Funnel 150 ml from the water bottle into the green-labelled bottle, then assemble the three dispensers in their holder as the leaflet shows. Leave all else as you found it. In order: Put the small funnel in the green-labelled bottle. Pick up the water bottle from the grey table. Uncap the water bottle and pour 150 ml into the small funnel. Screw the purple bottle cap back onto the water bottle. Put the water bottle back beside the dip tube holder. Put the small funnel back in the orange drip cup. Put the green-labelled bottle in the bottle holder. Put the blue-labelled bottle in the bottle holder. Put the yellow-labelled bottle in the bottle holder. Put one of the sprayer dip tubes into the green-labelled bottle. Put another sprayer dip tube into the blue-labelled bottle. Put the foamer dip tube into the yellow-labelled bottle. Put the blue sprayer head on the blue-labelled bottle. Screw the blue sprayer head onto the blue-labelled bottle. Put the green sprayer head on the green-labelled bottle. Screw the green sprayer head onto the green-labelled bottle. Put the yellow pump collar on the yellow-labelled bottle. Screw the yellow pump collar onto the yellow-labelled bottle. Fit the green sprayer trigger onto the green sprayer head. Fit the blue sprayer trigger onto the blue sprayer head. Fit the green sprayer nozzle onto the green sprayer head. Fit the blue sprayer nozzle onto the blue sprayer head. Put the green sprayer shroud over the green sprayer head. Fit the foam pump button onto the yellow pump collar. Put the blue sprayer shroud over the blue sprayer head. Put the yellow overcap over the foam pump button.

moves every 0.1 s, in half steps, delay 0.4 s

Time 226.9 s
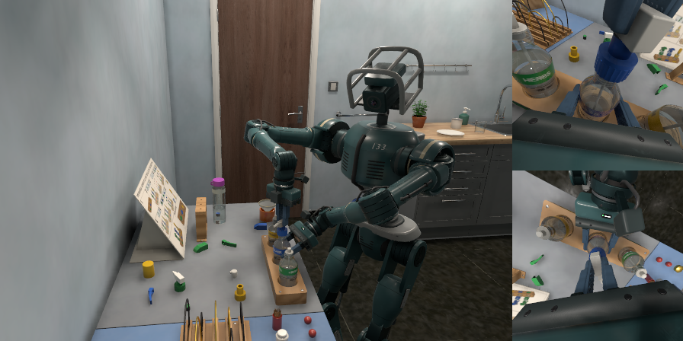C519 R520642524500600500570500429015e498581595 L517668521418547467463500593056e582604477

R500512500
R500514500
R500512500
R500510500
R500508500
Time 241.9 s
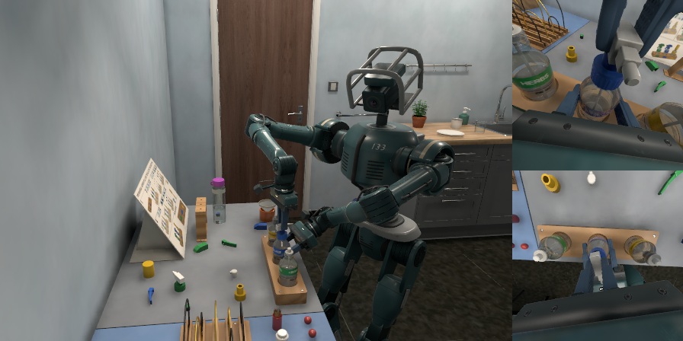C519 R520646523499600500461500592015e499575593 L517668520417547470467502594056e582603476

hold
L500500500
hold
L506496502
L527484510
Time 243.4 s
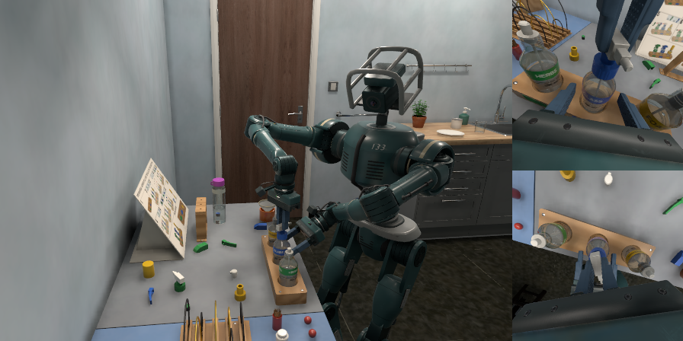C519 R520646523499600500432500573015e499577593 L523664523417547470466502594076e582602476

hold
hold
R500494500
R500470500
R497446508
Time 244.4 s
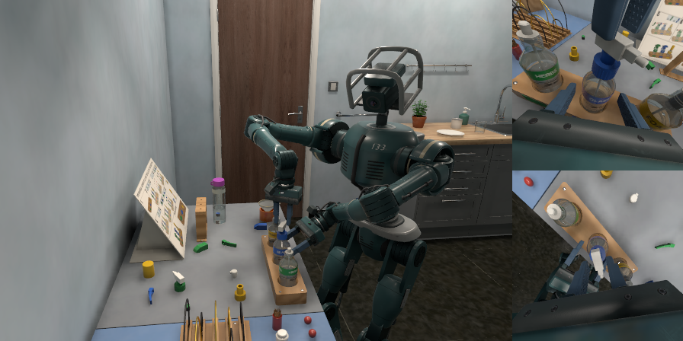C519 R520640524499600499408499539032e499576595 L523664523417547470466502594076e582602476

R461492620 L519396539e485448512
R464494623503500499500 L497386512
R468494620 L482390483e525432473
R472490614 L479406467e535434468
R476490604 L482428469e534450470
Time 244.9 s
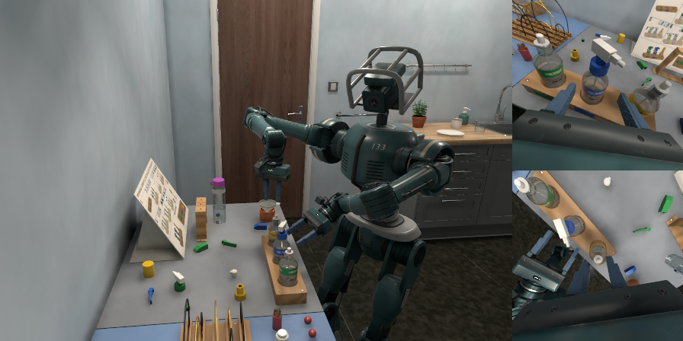C519 R511630548500600499408500539032e497573622 L530655528417547470467502594076e581599476

R479490587 L489460481e522472481
R483494565 L496486492
R490496537
hold
R500500500502500501500
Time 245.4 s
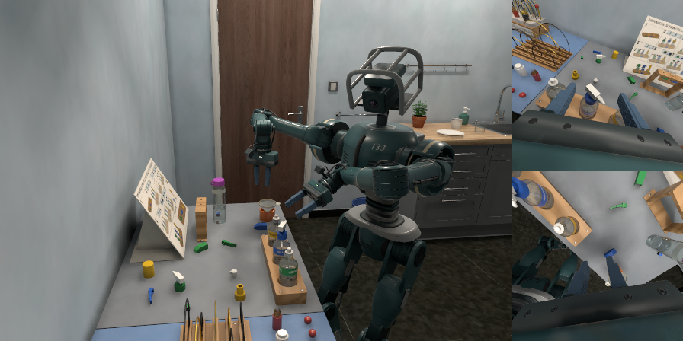C519 R504628579500600499408500539032e505580654 L527629525417548470467502594076e587583471

hold
B501501501
B508505508
B519513520
B531522533
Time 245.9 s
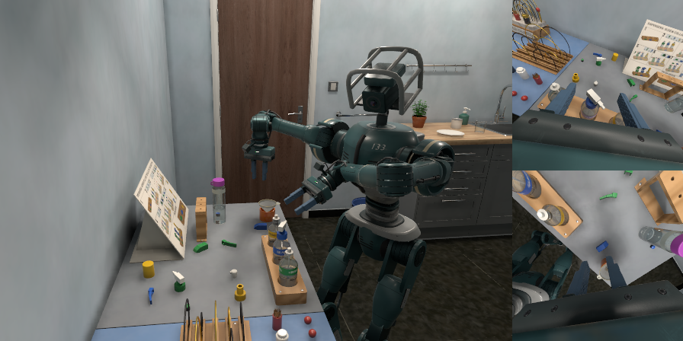C519 R502627588500600500408500539032e509584661 L527627524417547470466502594076e588581470

B540529543
B545532548
B546533548
B542530545
B535525538
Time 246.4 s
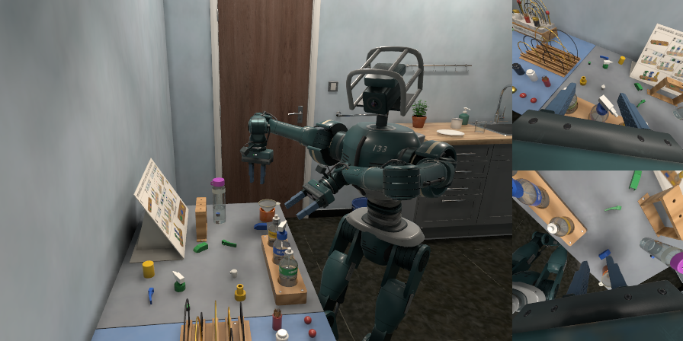C519 R499627574500600500406500534032e502584647 L527627512419547465461502592076e591581461

B525517527
B512509513
hold
hold
hold
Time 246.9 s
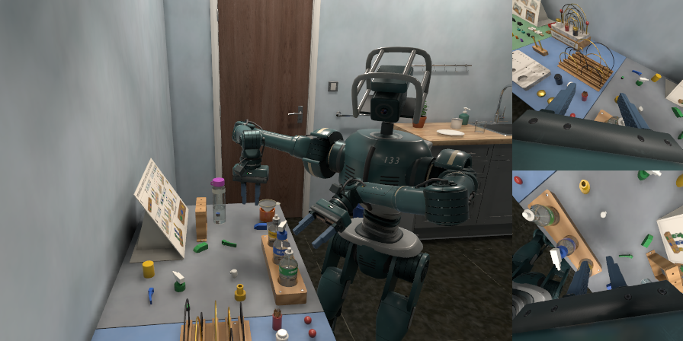C519 R494627526500600500402500517032e485584600 L533627470426548452446502584076e604581431

hold
hold
hold
R469518489500492500505
R435538476500484500500
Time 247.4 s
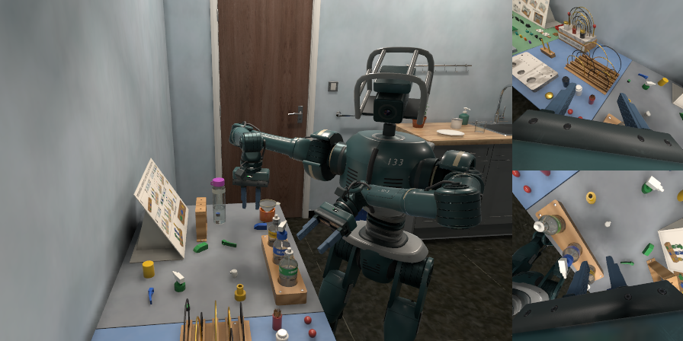C519 R495627521500600500401500515032e484584594 L534627466427547451445502583076e606581427

R412552466500478500500
R405554463500472500500
R400556462499468502500
R398558461499464502500
R400558460499458502500e486504445
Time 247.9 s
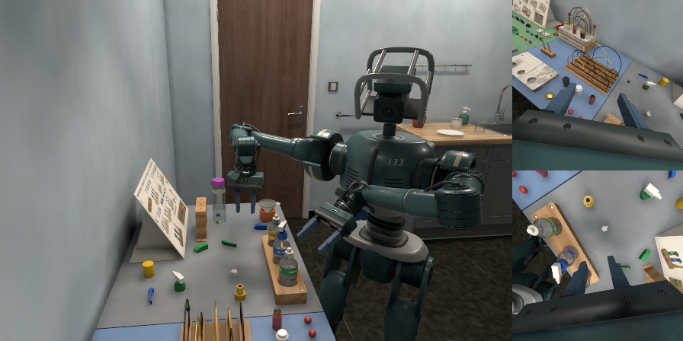C519 R488631518500600500400500510037e483584592 L534627465427547450445502583076e606581427

R401560458499452502500e487504436
R403562457499444502500
R408564458499440502500
R416564464499448502500
R428564471499462502500
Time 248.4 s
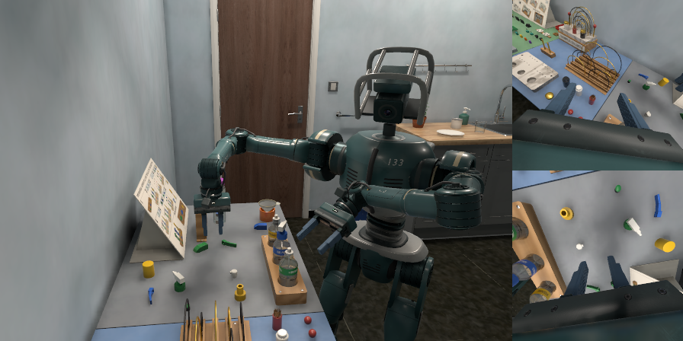C519 R462646508501600500402501479037e480586580 L534627465427547450445502583076e606581427

R454564482499478502500
R479558491
R494536498
hold
R500502500
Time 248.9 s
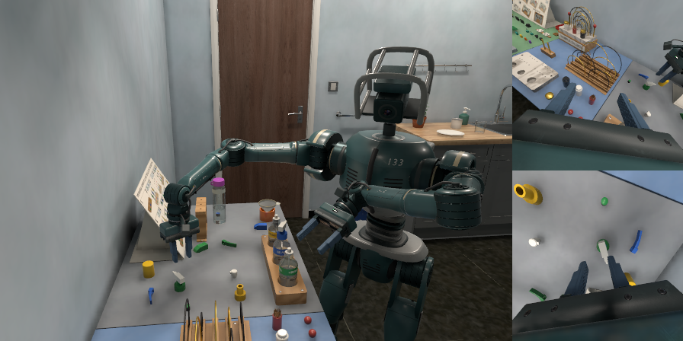C519 R439663499501600500422501438037e478592560 L534627465427547450445502583076e606581427

hold
hold
hold
hold
R502500501
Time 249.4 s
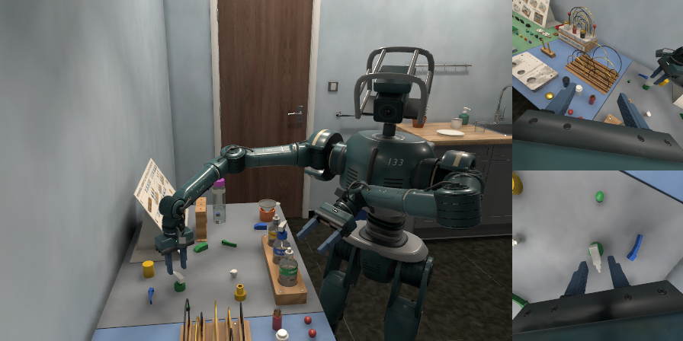C519 R436671498500600500424500435037e478596557 L534627465427547450445502583076e606581427

hold
hold
hold
R504502498
R508508498499500502492
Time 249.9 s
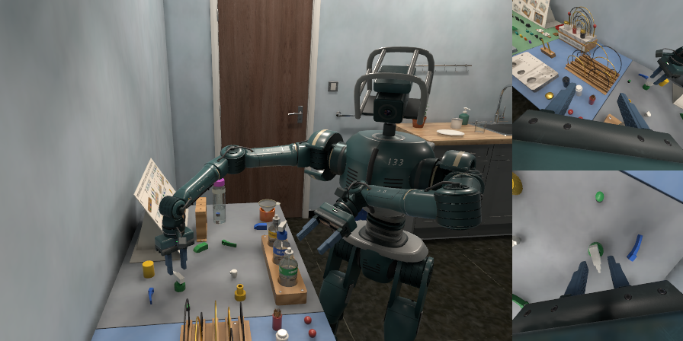C519 R436671498500600500424500435037e478596557 L534627465427547450445502583076e606581427

R507522497
R503534499
R501534498
R500526500
R500512500
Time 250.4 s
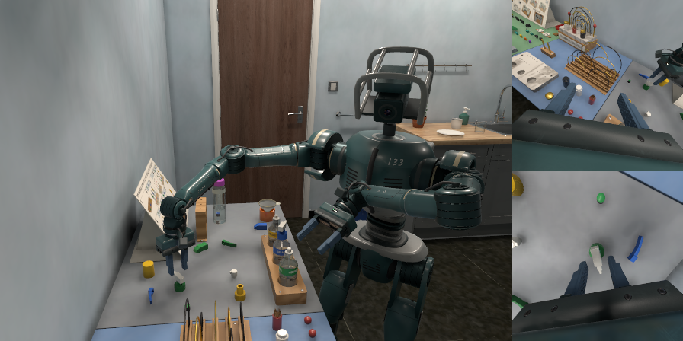C519 R437671498500600500424500435033e478597558 L534627465427547450445502583076e606581427

R500504500
hold
R500500500500500500471
hold
hold
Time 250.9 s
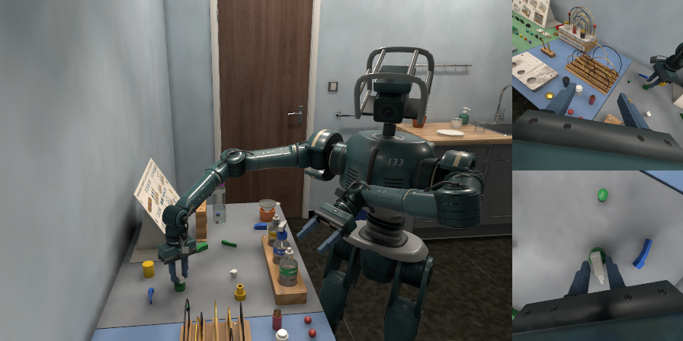C519 R438678498499600500424499435029e478600556 L534627465427547450445502583076e606581427

hold
hold
hold
hold
hold
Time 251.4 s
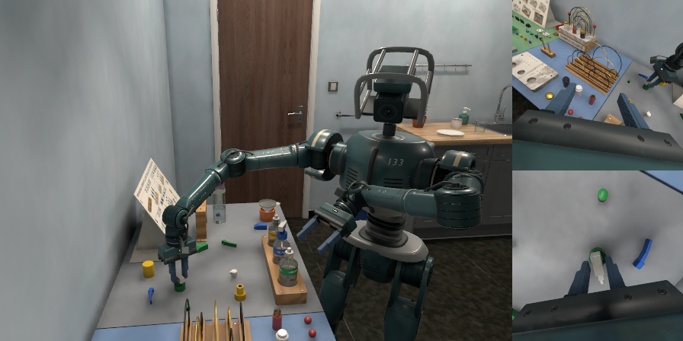C519 R438678498499600500424499435029e478600556 L534627465427547450445502583076e606581427

R500496500
R500486500
R500472500
R500460500
R499464502
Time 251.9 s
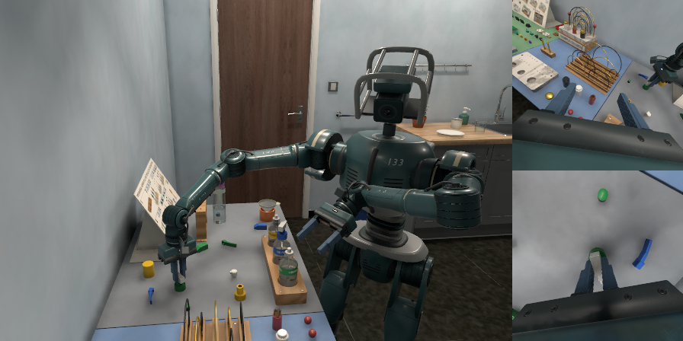C519 R438678498499600500424499435015e478600556 L534627465427547450445502583076e606581427

hold
R500496500
hold
hold
R531478497500484500500 L487506537501512498500
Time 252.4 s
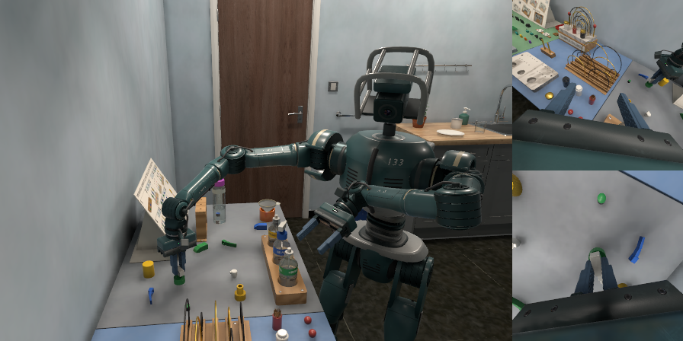C519 R438671498499600499424499435015e478597558 L534627465427547450445502583076e606581427

R565454495500464500500 L472514578502526497500
R589436497500448500500e498460542 L459514605502542497500e460506524
R598430498503436499500 L452514608503554499500e475502517
R602428495503430499500 L461528587503562502500e502510497
R600430494501426498500 L480548563503562502500
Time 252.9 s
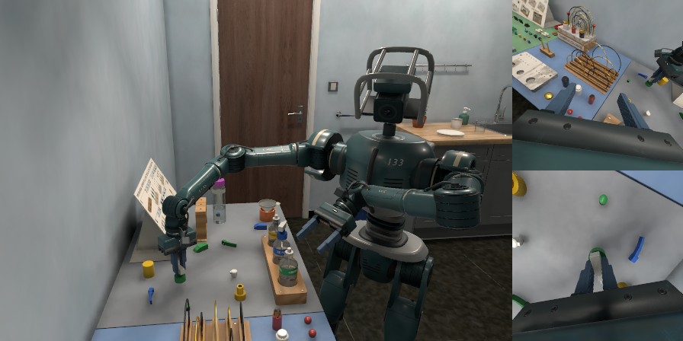C519 R440669497500600500427499432015e478596560 L533628468426548453447502585076e605582428

R596434497501424498500 L516572530502556504500
R594440500503424499500 L553590507501548506500
R594444500503424499500 L573592495501530503500e578574458
R594448500501424498500 L569582493e558570478
R593452502500424500500 L533566498e525556495
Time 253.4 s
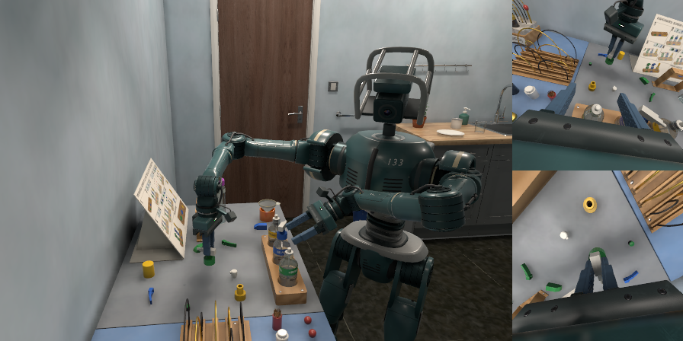C519 R465651496499600499476499403015e478587569 L523635492413549493492500600076e601585430

R592456503500424500500 L499550502e498540506
R591460500503426499500 L489528502500500500500e490520508
R591464500503426499500 L494510501
R591472500501424498500
R588480501501424498500e504480464
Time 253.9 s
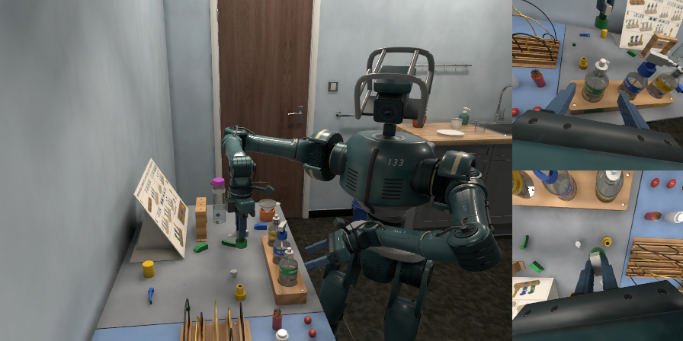C519 R490637496499600500544500410015e479582570 L537656492413547513515500599076e616603422

R580494498501426498500e505484460
R569510498500430500500e504494462
R544534498501444498500
R518546498501460498500
R504534498500480500500
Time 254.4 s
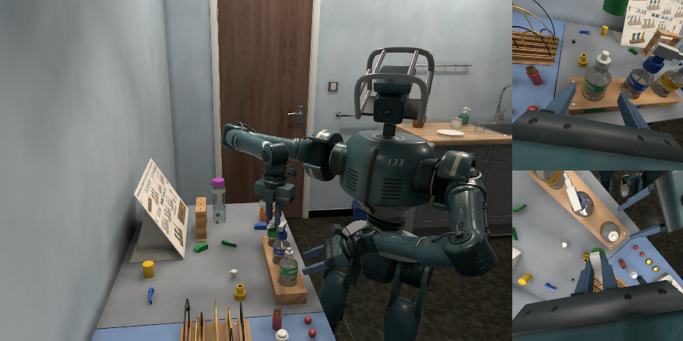C519 R514628496499600500592501460015e480577562 L535660492413547513515500599076e615606423

R501512498
R502502501
hold
hold
R498502499498500499500 L497504498
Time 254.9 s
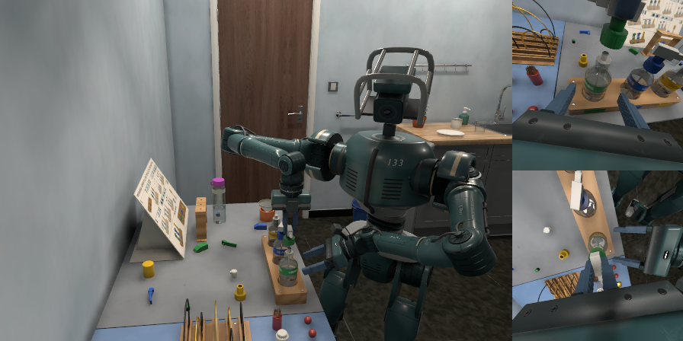C519 R524635495500600501600500504015e480579555 L535660492413547513515500599076e615606423

R498506499 L491506496
R498512499 L474516499
R498516499501500498500 L456524505
R500522500 L448528506
R500524500 L450528507500500500494e467518521
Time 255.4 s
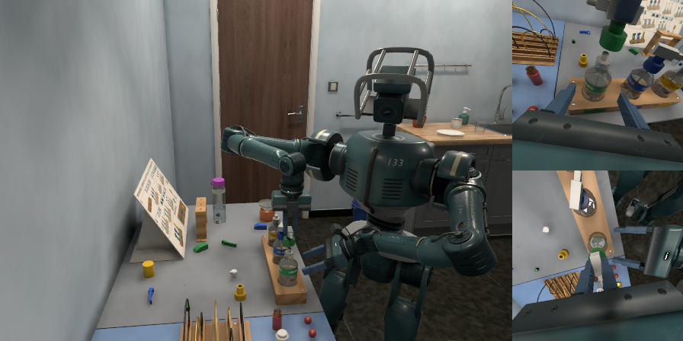C519 R524636495500600500600500504015e480579555 L535660492413547513515500599076e615606423

R500522500 L460522507e472510517
R500518500 L472516506e478508514
R500516500 L482510502
R500518500 L490506501500500500477
R500522500
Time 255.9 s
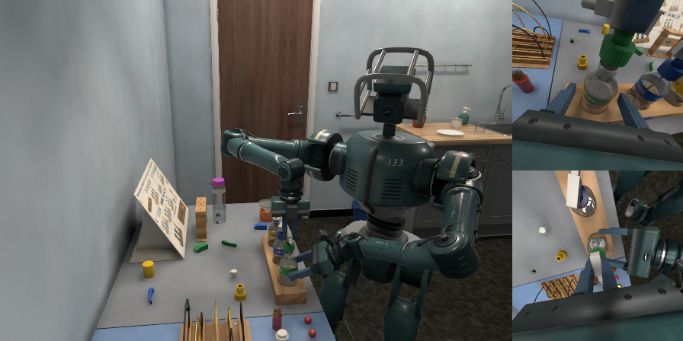C519 R524641495501600500600499504015e479582555 L524666493413547513515500599074e608610427

R499524502
R497526501
hold
hold
R499512502
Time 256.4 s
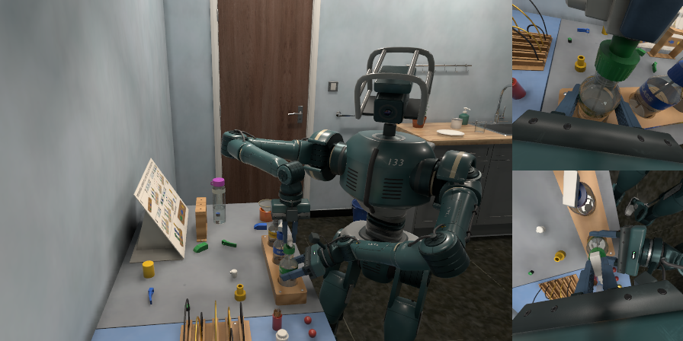C519 R524642495501600499600499504015e479583555 L520668494413547513515500599057e605612429

R499500502
R500496500
R503496499
R501500498
R501506498
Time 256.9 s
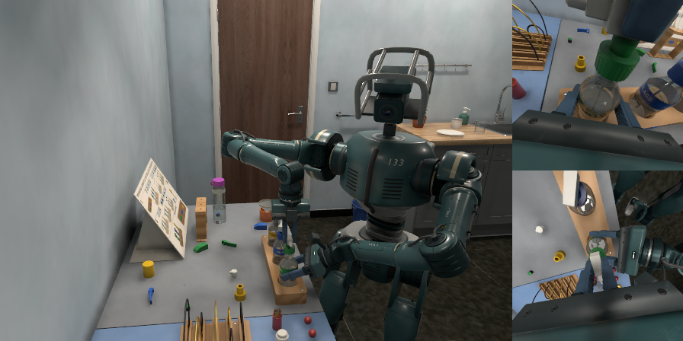C519 R524642495501600499600499504015e479583555 L520668494413547513515500599057e605612429

R500512500
R500516500
R500520500 L500502500500500500500
R500524500
R500526500
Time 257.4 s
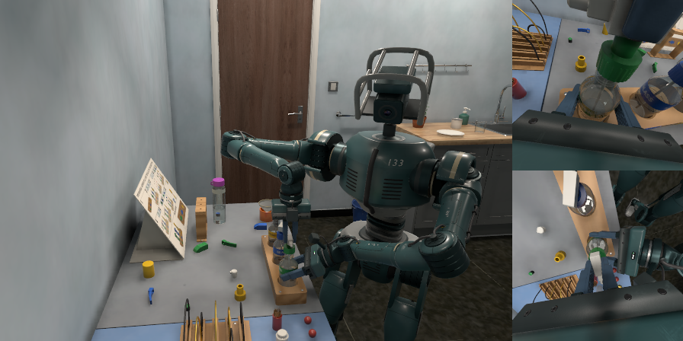C519 R524642495501600500600499504015e479583554 L520668494413547513515500599057e605612429

hold
hold
R500512500
R500500500e501492498
R499496497
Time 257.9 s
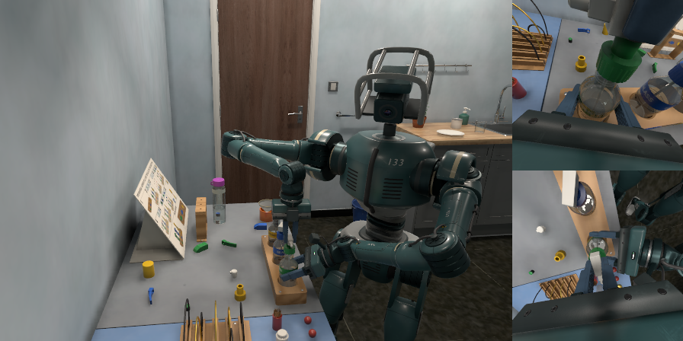C519 R524642495500600499600500504015e479583555 L520668494413547513515500599057e605612429

hold
R501500498
R500506500
R500512500
R500514500
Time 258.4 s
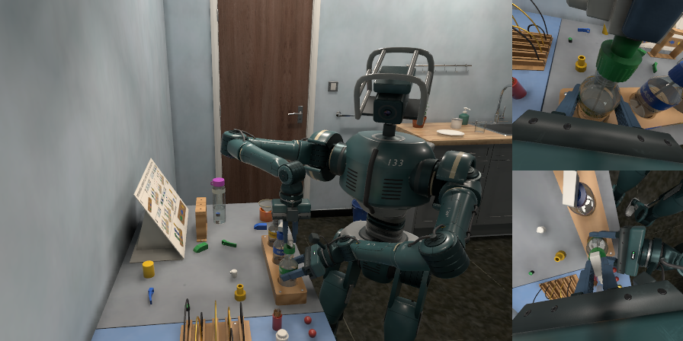C519 R524642495501600500600499504015e479582554 L520668494413547513515500599057e605612429

R500518500
R500522500
hold
hold
R500520500
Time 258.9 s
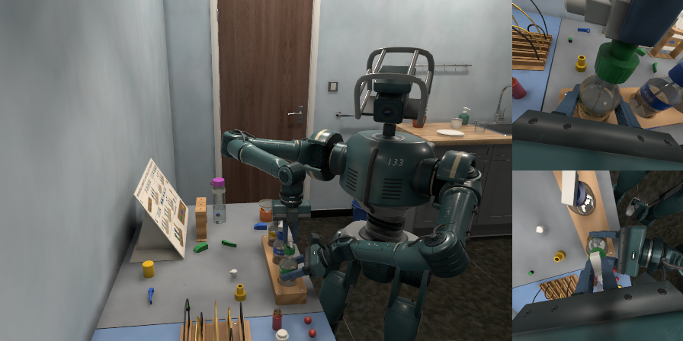C519 R524643494500600500600500504015e479582554 L520668494413547513515500599057e605612429

R500510500501500498500
R499500502500500500500
hold
R498502499
R498504499
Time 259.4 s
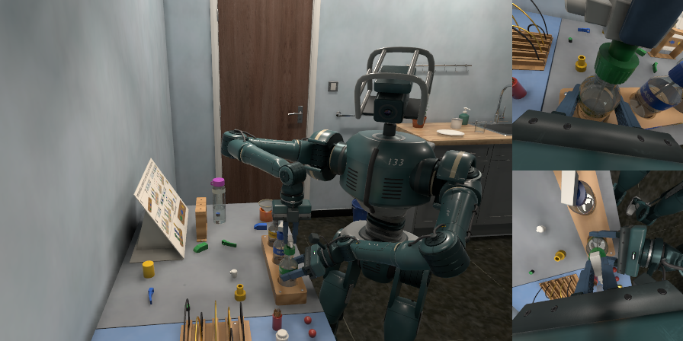C519 R524643494500600499600500504015e479582554 L520668494413547513515500599057e605612429

R498506499500498500500
R500506500
hold
R501506498
R502506497
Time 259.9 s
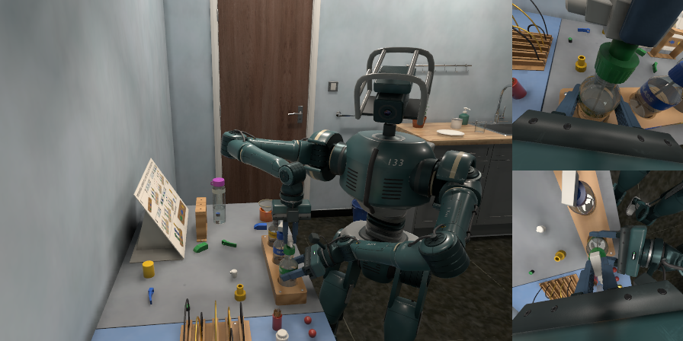C519 R524643495500600499600500504015e479582554 L520668494413547513515500599057e605612429

hold
R499506497
R497506498
hold
R497506501
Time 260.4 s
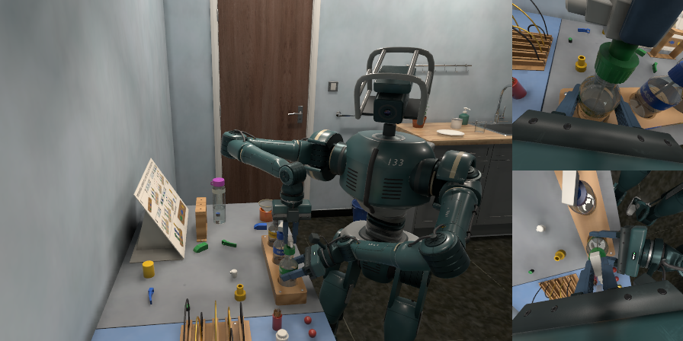C519 R524643494499600499600501505015e479582554 L520668494412547513515500599057e605612429

R497506501
hold
R498506503
R501506503
hold
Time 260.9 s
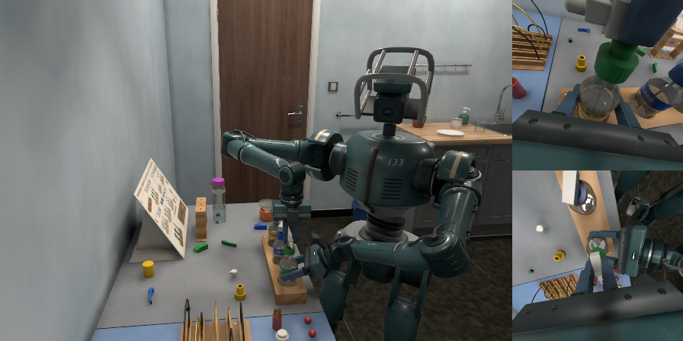C519 R524643494500600499600500505015e479582554 L520668494413547513515500599057e605612429

R502506501
R504506501
hold
R504506498
hold
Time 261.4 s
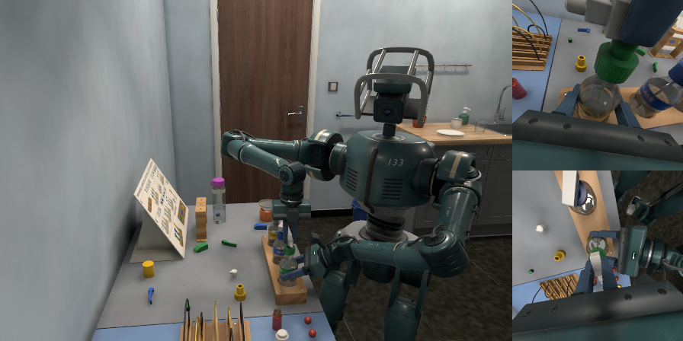C519 R524643495500600499600500505015e479583555 L520668494413547513515501599057e605612429

R502506497
hold
R501506496
hold
R498504499
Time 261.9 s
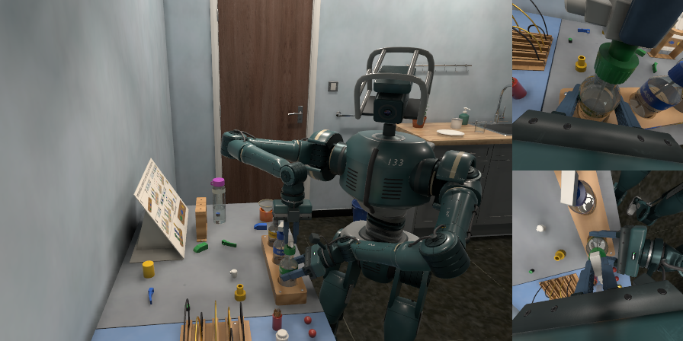C519 R524643494499600499600501505015e479582554 L520668494412546513515500599057e606612429

R500502500
R500504500
R500504500501500498500
R500506500
R502508501501500496500
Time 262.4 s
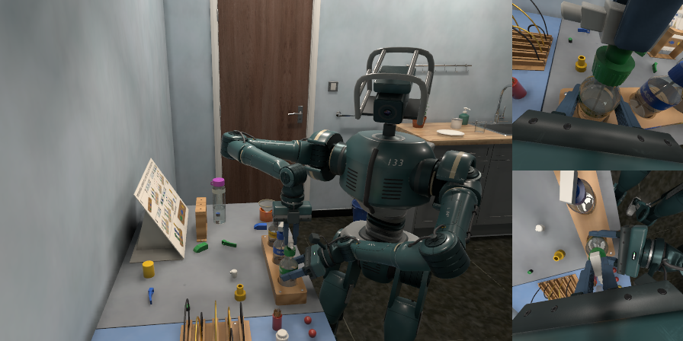C519 R524644494499600500600501505015e479583553 L520668494412547513515500599057e605612429

R502508501
R503510499
R503512499501500496500
R502512501502500497500
R502510501
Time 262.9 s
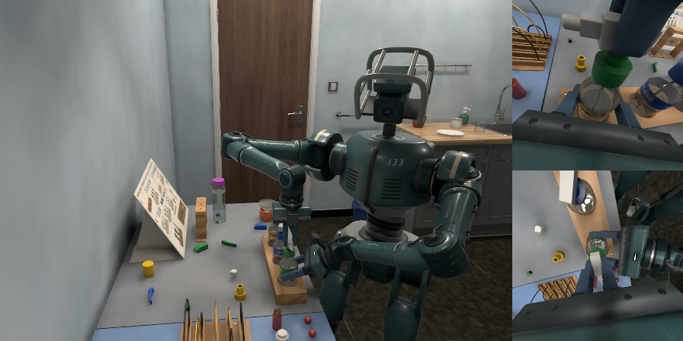C519 R524645494500600500600500505015e479583553 L520668494413547513515501599057e605612429

R502508501504500498500
R501508503
R501508503503500499500
R500500500500500500500 L500500500500500500500
hold
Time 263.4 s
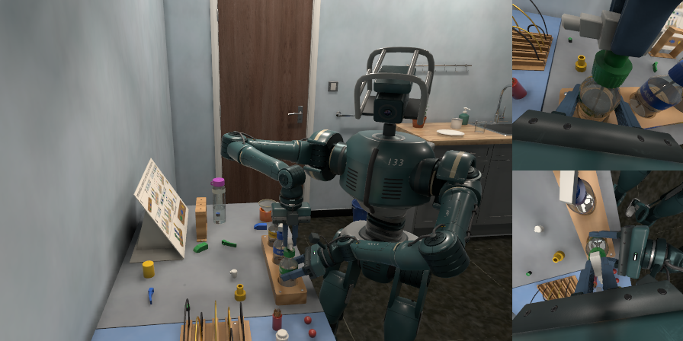C519 R524645494501600501600499505015e479584553 L520668494413547513515501599057e605611429

hold
hold
hold
R498502499500514500500
R498502499500530500500
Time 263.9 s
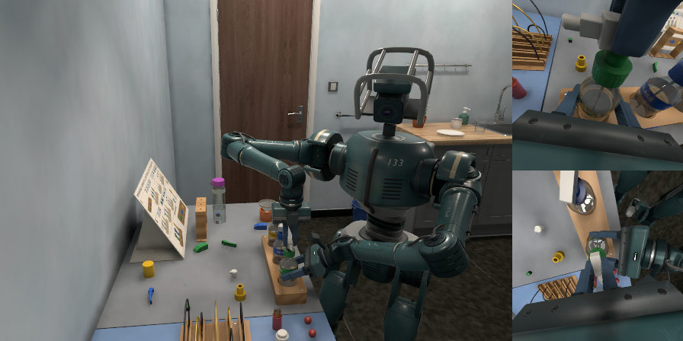C519 R524645494500600501600500505015e479584553 L520668494413547513515500599057e605611429

R500502500500550500500
R500502500500568500500
R500502500500584500500
R501502498500598500500e500492500
R501502498500604500500
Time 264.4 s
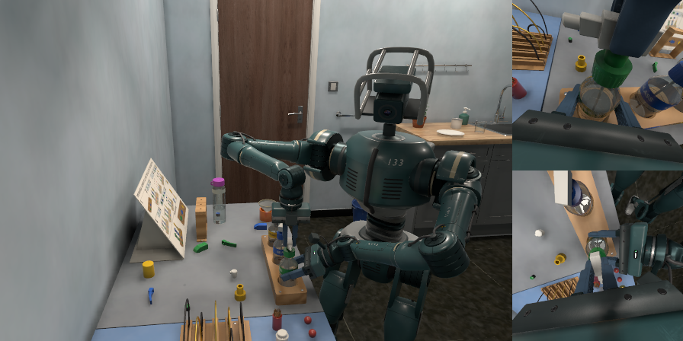C519 R524645494500600501600500495015e479584553 L520668494413547513515500599057e605611429

R501502498499604497500
R501504498499604497500
R501504498499604497500e501494503
R501504498498606499500
R502504497497606498500
